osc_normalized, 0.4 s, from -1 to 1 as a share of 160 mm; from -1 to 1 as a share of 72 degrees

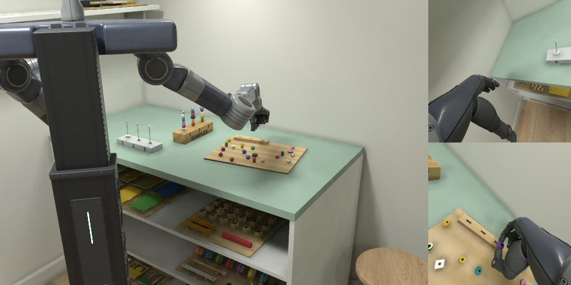R 464 -633 82, 3 -3 -100, 84 -55 4, 5, tips 18 32 106, 18 60 108, 6 44 65, -10 42 57, -22 41 52. L 495 182 218, 0 0 -100, -100 0 0, 96, tips 15 12 123, 21 -106 124, 4 -106 125, -13 -107 122, -28 -104 102. Base. Camera -1185 -183 683, 92 -15 -36, -17 -99 -2

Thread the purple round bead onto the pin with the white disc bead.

[0.184, 0.526, 0.151, 0.001, 0.003, 0.072, 0.97, 0.000, 0.000, 0.000, 0.000, 0.000, 0.000, 0.000, 0.000, 0.000, 0.000, 0.000, 0.000, 0.000, 0.000, 0.000, 0.000, 0.000, 0.000, 0.000, 0.000, 0.000, -1.00, 0.000, 0.000, 0.000, 0.000, 0.000, 0.000, 0.000, 0.000, 0.000, 0.000, 0.000, 0.000, 0.000, 0.000, 0.000, 0.000, 0.000, 0.000]
